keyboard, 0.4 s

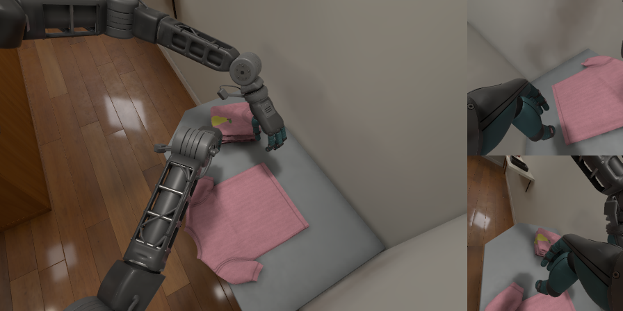R -63 651 412, 0 100 0, 21 0 98, 28, tips 15 25 124, 21 68 125, 4 68 125, -12 69 122. L 106 653 460, 4 100 -3, -64 5 77, 32, tips 15 -23 125, 21 -70 125, 4 -71 125, -13 -71 121. Base. Camera 816, 2 85 53, 100 -2 0

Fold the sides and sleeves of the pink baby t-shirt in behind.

R> f35 L> f35 x1
